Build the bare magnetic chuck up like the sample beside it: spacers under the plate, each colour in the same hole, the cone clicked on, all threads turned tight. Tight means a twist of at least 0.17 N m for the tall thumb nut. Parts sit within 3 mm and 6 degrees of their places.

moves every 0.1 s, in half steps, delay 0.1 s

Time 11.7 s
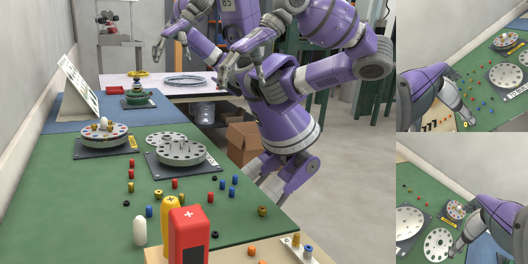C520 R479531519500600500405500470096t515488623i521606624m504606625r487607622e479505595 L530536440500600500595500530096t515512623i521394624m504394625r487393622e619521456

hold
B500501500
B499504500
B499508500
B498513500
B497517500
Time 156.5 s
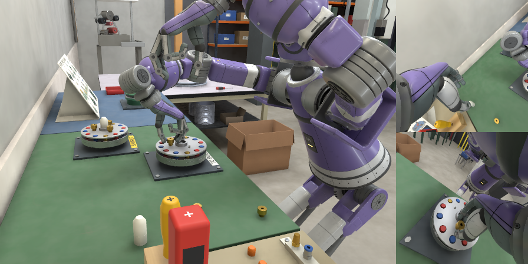C520 R481588472500600500595500533027t515526624i524567625m506568625r490541566e500537518 L492525404500600500599500510044t515483624i524423626m506424625r490460566e570520378

hold
R500496500i500502501
R500490500500494502500
R500490500500460502500e512468471
R500496500500422500500i500499500e524452455
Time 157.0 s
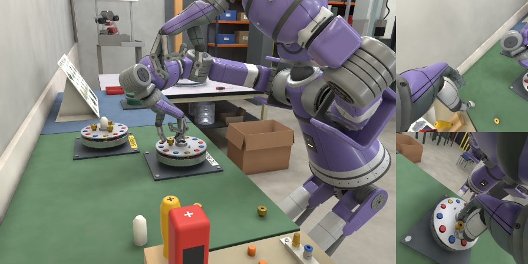C520 R480587472500600500594500534028t515526624i524570626m506568625r490541566e500536518 L492525404500600500599500510044t515483624i524423626m506424625r490460566e570520378

R500498498500404500500e525454461
R500498500500398500500
R500500502500400500500
R500500500500402500500
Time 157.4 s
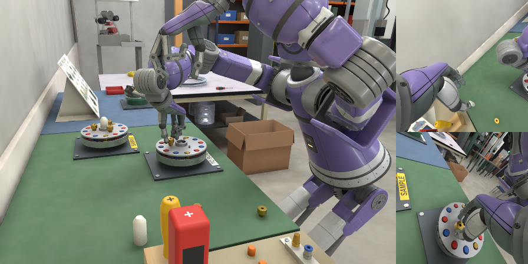C520 R480587472500600500545500589028t515526624i524569626m506568625r490541566e505528511 L492525404500600500599499510044t515483624i524423626m506424625r490460566e570520378

R500500498500400502500e509462521
R500498500500398502500
R500498500500400500500
R500500500500402500500
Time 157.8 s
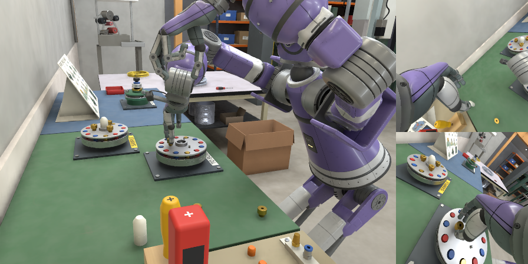C520 R480587472500600500472500596028t515526624i524569626m506568625r490541566e506520515 L492525404500600500599500510044t515483624i524423626m506424625r490460566e570520378

R500500500500402500500e503474561
R500500500500400500500
R502500500500400498500e491508586
R502500500500398498500
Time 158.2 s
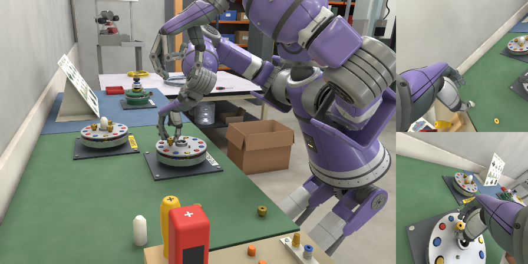C520 R480587472500600500414500551028t515526624i524569626m506568625r490541566e507515528 L492525404500600500599500510044t515483624i524424626m506424625r490460566e570520378

R498500502498402500500
R500500502498402500500
R500502502500400500500
R500502502500406500500
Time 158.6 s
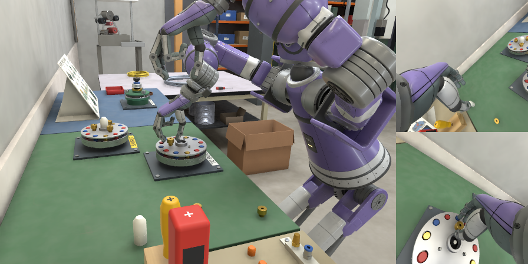C520 R481587472500600500402500480028t515526624i524569626m506568625r490541566e506520548 L492525404500600500599500510044t515483624i524423626m506424625r490460566e570520378

R498500502498440500500e510520552
R498500500498478498500
hold
hold
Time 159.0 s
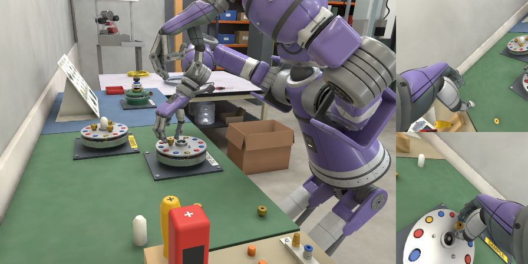C520 R481587472499600500416500446028t515526624i524569626m506568625r490541566e508524560 L492525404500600500599500510044t515483624i524423626m506424625r490460566e570520378

R500506502t500502500i500496500m500498501
R500510502500504500500t500505500i500494500m500493501
R500508500500506500500i500494500m500493500
R500502500500512500500t500504500i500494500m500494500
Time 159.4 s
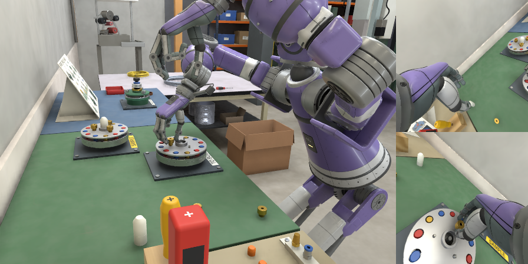C520 R480588472500600500415500448021t515529624i524565626m506564626r490541566e507524560 L492525404500600500599500510044t515483624i524423626m506424625r490460566e570520378

R500500500500548500500t500500499i500499500m500499500
R500502498500586500500t501514495i499493497m500492496r500500499e489470424
R500500498500608500500t503528489i497486494m499485492r500500497
R500500500502610500500t505537483i497481492m499481490
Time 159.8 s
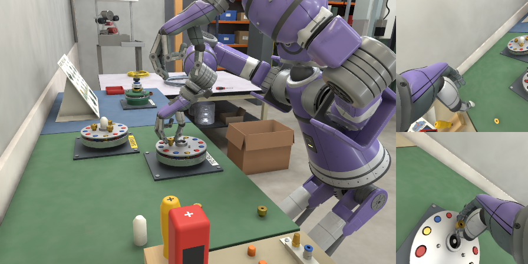C520 R481588472500600500401500488015t514531623i524561625m506561625r490541565e506522551 L492525404501600500599500510044t515483624i524423626m506424625r490460566e570520378

R498498500502614500500r500500497
R498498500502610502500i496482493r500500497e498500401
R498498500502614502500t506536482
R498498500502610500500t507535483i496484493r500500497
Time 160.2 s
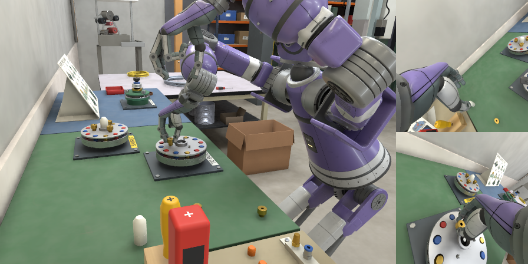C520 R481588472500600500418501557012t513533623i525559625m508560625r490541562e504520530 L492525404500600500599500510044t515483624i524423626m506424625r490460566e570520378

R500498502500612500500t507534484m497483491e502520434
R500498502502610500500t507532486i498484494m498483492r500501497e510510439
R500498502502610500500t507530487i497486495m499485493
R500498502500610502500t506529487m500488494r500501498e498526469
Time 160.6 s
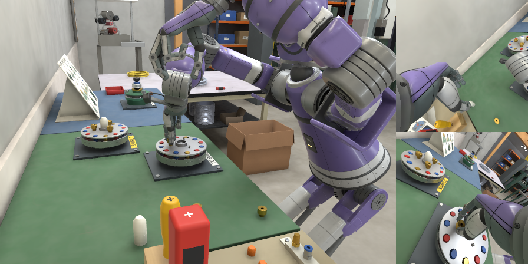C520 R481588472500600500495500600012t514533623i525560625m506559625r490541558e505523515 L492525404501600500599499510044t515483624i524423626m506424625r490460566e570520378

R498498502500612500500t506527489i496487495r500501498
R498498502500612500500t505525490i496488495m499489494
R500498502500614500500t505524491m501490495r500501499
R500498502500610500500t505523491
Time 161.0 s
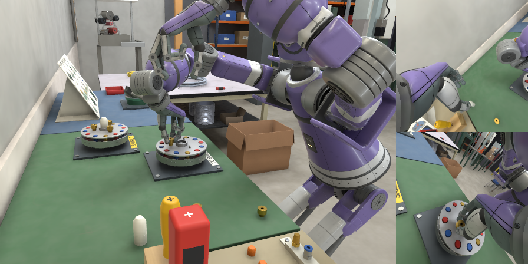C520 R480588472499600500571501571012t515533623i524561625m505559625r490542556e504530511 L492525404500600500599499510044t515483624i524423626m506424625r490460566e570520378

R500498502500610500500t504525490
R500498502500612500500i497486495m500489495
R500498502498612498500t504528488i497485494m499488494
R502498502498610500500t504529488i497484494m499487494e499478603
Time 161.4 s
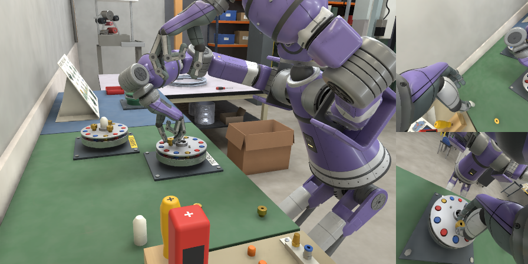C520 R480588472499600501600501507013t515533624i524561625m506559625r490543555e501532522 L492525404500600500599500510044t515483624i524423626m506424625r490460566e570520378

R502498502498612500500
R502498500498612500500t505529487
R500500500498610500500e523476604
R500500500498612500500e526492602
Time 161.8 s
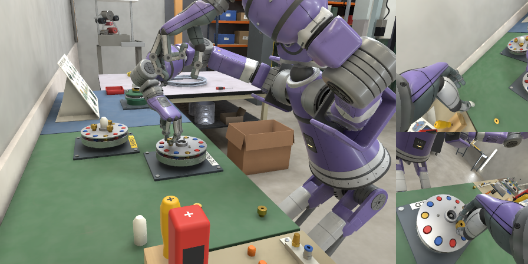C520 R480588472499600501567501425012t514533623i524560625m505559625r490543555e502527543 L492525404500600500599500510044t515483624i524423626m506424625r490460566e570520378

R500498500498612500500t505528488i497486494m501488494e531486589
R502498500496602501500
R502498500496568501500
hold
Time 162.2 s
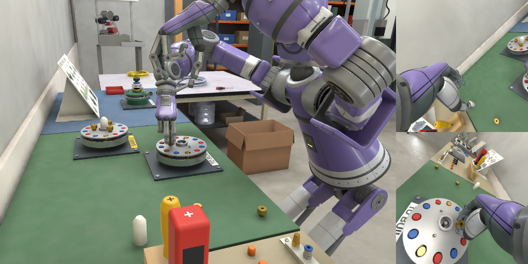C520 R480588472500600500497500400012t515533623i524561625m506560625r490543555e509521560 L492525404500600500599499510044t515483624i524423626m506424625r490460566e570520378

hold
hold
R502496498500494500500t504523491i498488496m499490495
R502494498500488500500t501509498i499495499m500496499e491522505
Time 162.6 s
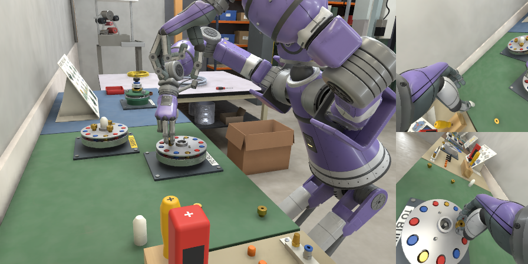C520 R480588472500600500493500400012t515533623i524561625m506560625r490543555e510519560 L492525404501600500599499510044t515483624i524423626m506424625r490460566e570520378

R502492498500478500500t500499500i500501500m500501500
R502490498500462500500t500499500
R500492498500434500500t500499499i500502499m500502499
R500496500500408500500t500499499i500502499m500502499
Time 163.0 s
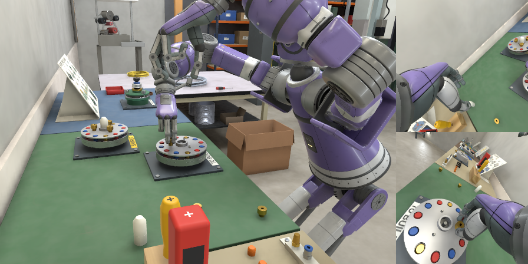C520 R480587472500600500515500401017t515530624i524562625m506562626r490543555e508524560 L492525404500600500599500510044t515483624i524423626m506424625r490460566e570520378

R500500500500394500500t500496499i500505500m500505499r500500501
R498502500500394498500t500495501m501506500r500499505
R500502498500392498500t500496501i500504501
R500500498500394500500r500499505e488512390
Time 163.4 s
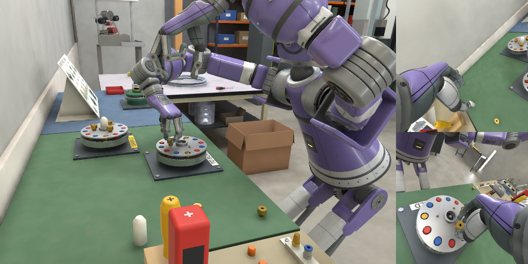C520 R480587472500600500580500440026t515526624i524567625m506568625r490542558e501534546 L492525404500600500599500510044t515483624i524424626m506424625r490460566e570520378

R500500500502394500500r500499505
R500500500502392502500r500499505
R500502498502392502500m499500500r500499504e511498409
R500502500502392502500e522466418
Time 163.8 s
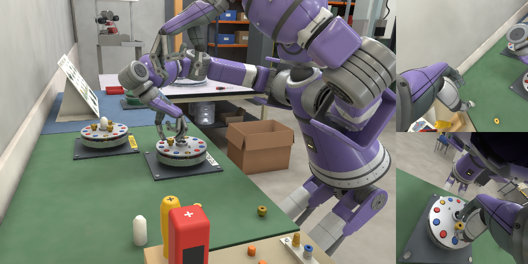C520 R481587472500600498599500514029t515525624i524568625m507569625r490541565e499537525 L492525404500600500599500510044t515483624i524423626m506424625r490460566e570520378

R500500500504392502500e531446431
R498498500504392502500
R498498500502392502500e519462478
R498500502500394502500
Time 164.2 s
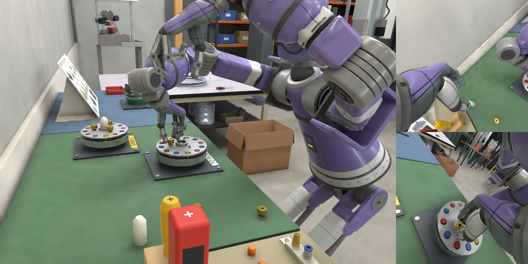C520 R481587472501600500559500580029t515525624i524568625m506569625r490540566e504529511 L492525404500600500599500510044t515483624i524424626m506424625r490460566e570520378

R500498502500392502500
R500500500500394500500
R500500500502394500500e507462537
R500500500500394500500
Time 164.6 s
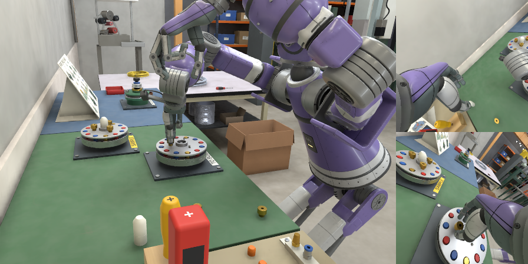C520 R480587472500600499493501600029t515525624i524568625m506569625r490540566e506522514 L492525404500600500599500510044t515483624i524423626m506424625r490460566e570520378

R500498500500396500500
R500498500500394500500
R500500500498396500500
R500502500498394500500e489520601
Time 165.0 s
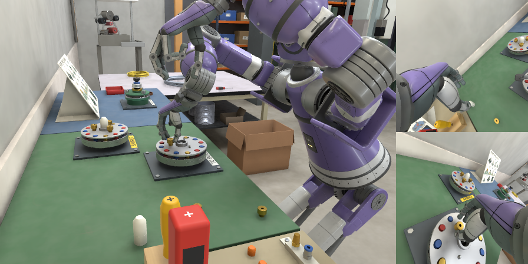C520 R480587472500600500418500557029t515525624i524568625m506569625r490540566e506516526 L492525404500600500599500510044t515483624i524423626m506424625r490460566e570520378

R500500502500394500500
R500500502500394500500
R500500500498394498500
R500502502498402498500
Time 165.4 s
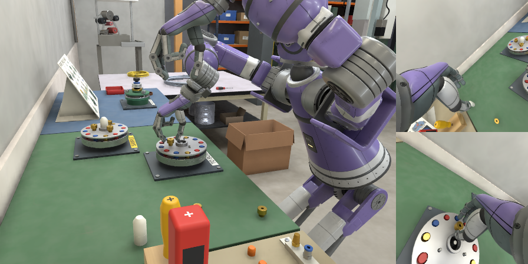C520 R480587472500600501400500491029t515525624i524568625m506569625r490540566e506520548 L492525404500600500599500510044t515483624i524423626m506424625r490460566e570520378

R498502502498438500500
R498500502498480500500
hold
hold
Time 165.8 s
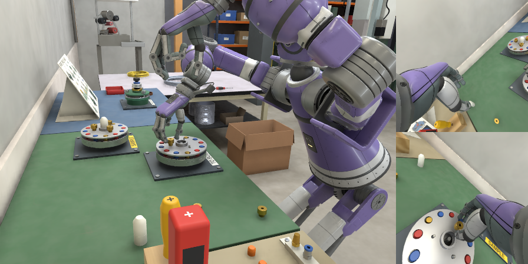C520 R480587472499600500416499446029t515525624i524568625m506569625r490540566e507526560 L492525404500600500599500510044t515483624i524423626m506424625r490460566e570520378

hold
R500500500500500500500
R500504500t500505500i499495500m500495500
R500508500500502500500t500511500m500490500
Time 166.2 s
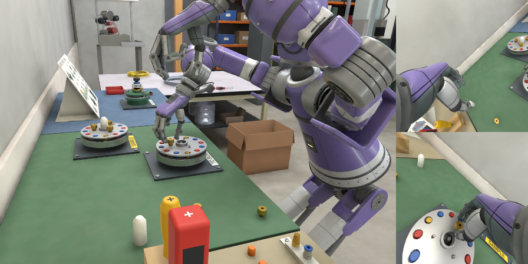C520 R480587472500600500416499446029t515525624i524568625m506569625r490540566e507526560 L492525404500600500599500510044t515483624i524423626m506424625r490460566e570520378

R500510500500504498500i500495500m500493500
R500504500500504498500t500504500i500495500m500495500
R500502500500528500500t501497500i500495500m501500500
R500502498500570500500t502515495i499493498m500493497r500500499e489478440
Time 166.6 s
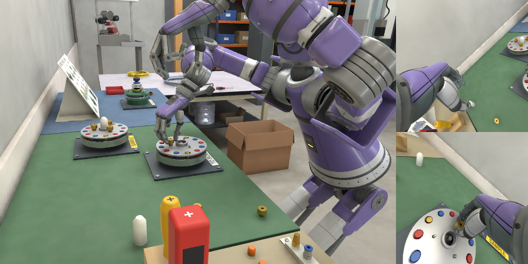C520 R480588472500600500413500450016t514531625i524563626m506561626r490540566e507526560 L492525404500600500599500510044t515483624i524424626m506424625r490460566e570520378

R500502498502600500500t504530488i498487495m499486493r500500497
R500500498502610500500t506539482i497484493m499482491e489472394
R498500500502612502500t507538482i497483493r500500497
R498500500502612502500m499482491r500500497
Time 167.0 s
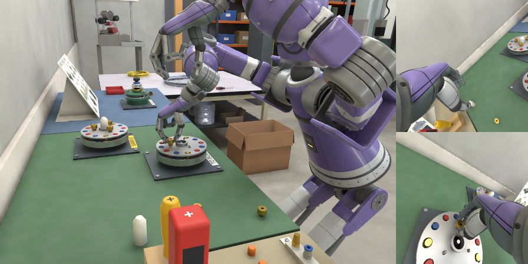C520 R481588472501600500400501509013t513533624i524561625m506560625r490540564e504521544 L492525404500600500599500510044t515483624i524423626m506424625r490460566e570520378

R498498498502612502500t508535483m498483492
R498498498502614500500t508533485i497486494m498485493r500500497e501514413
R498500500500612500500t508530487i497487495m500487494e508506422
R498500500500610502500t508528489i497488495m500488494r500501497e511504431
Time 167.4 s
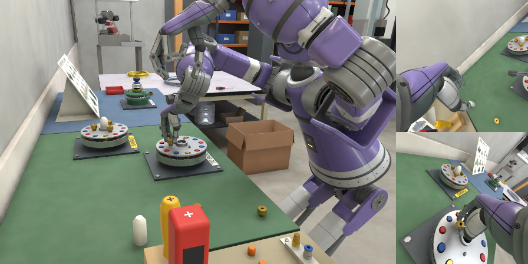C520 R481588472501600500447501585012t512533624i524561625m505559625r490541560e504523524 L492525404500600500599500510044t515483624i524423626m506424625r490460566e570520378

R496498501502612502500t508526490m501489495
R496498501502610500500t508525490r500501498
R496500501500612500500t507524491i498488496m500490496r500501498e498528471
R496498501500612500500
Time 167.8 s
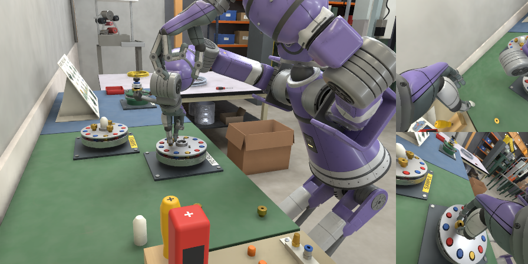C520 R481588472500600500525500597012t514533624i524561625m506559625r490542557e505527512 L492525404500600500599500510044t515483624i524423626m506424625r490460566e570520378

R498498504500614500500
R498500504500610500500
R498500504500612500500t506524491r500501500
R497498506500614500500m500491496
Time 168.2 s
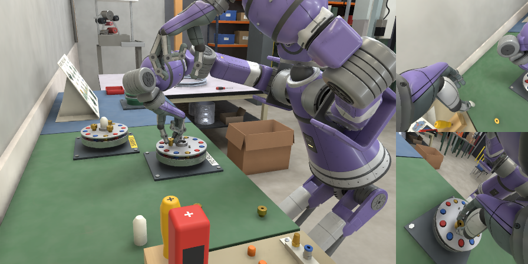C520 R481588471500600500588500547012t514533624i525561625m505558625r490542556e503532513 L492525404500600500599500510044t515483624i524423626m506424625r490460566e570520378

R499498506500612500500t506523492
R499498506500610500500e496480598
R501498504500610500500
R501500504498614500500
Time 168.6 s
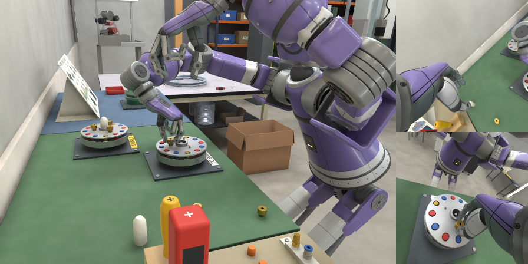C520 R480588472499600501595501468012t514533624i525561625m505559625r490543556e500531529 L492525404501600500599499510044t515483624i524423626m506424625r490460566e570520378

R501500504498614498500t507523492i497490497m501492496
R501500504498610498500e525484604
R503500504498612500500t507522492e528494600
R506500503498610500500i498489496e535474575
